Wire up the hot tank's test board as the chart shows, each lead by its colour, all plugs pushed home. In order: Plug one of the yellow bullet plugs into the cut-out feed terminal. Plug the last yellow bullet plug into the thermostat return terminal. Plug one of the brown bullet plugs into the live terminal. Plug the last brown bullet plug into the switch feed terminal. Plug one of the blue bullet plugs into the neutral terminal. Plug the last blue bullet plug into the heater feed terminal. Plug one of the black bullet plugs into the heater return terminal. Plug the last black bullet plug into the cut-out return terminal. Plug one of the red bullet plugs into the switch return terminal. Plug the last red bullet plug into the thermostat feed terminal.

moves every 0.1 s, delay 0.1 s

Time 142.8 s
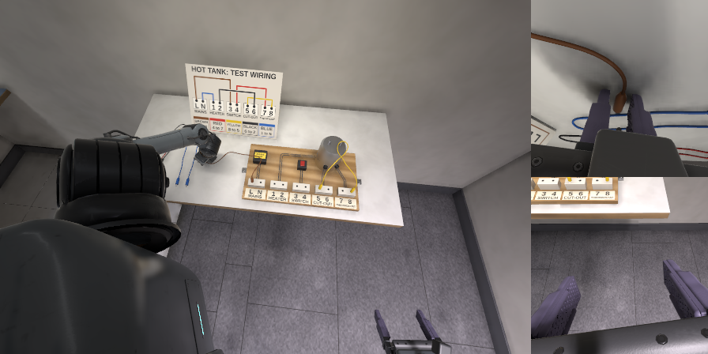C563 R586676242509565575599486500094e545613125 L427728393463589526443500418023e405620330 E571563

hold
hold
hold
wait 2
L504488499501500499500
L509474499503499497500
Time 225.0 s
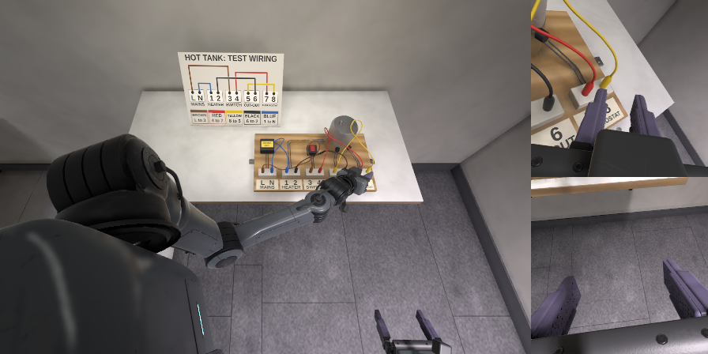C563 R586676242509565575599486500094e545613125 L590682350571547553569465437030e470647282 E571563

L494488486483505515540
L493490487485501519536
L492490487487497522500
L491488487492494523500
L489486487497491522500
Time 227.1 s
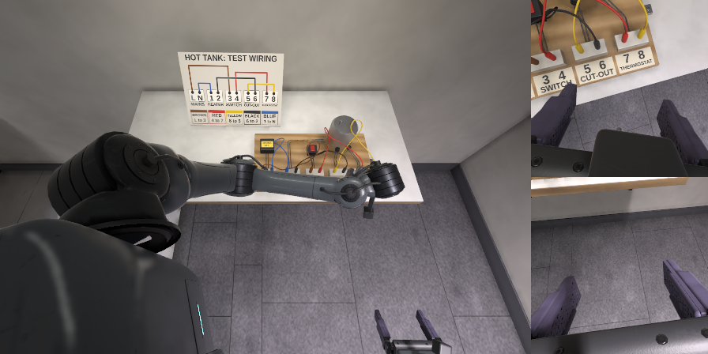C563 R586676242509565575599486500094e545613125 L578666334520588543590500457094e481635322 E571563

done
